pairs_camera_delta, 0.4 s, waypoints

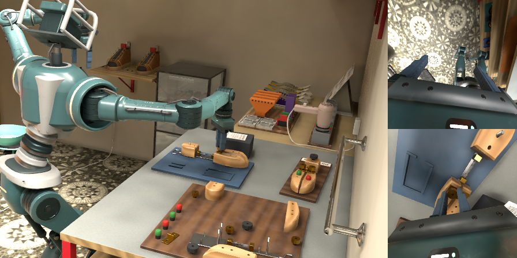R 105 66 1801, -7 94 32, -37 -33 87, 24. L -501 -295 2020, -7 94 32, 69 28 -66, 110. Base. Camera 728, 7 -94 -32

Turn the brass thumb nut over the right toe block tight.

R: position x=+0 y=+0 z=+0 rotation rx=-3.8 ry=+48.9 rz=+16.8 grip=-6
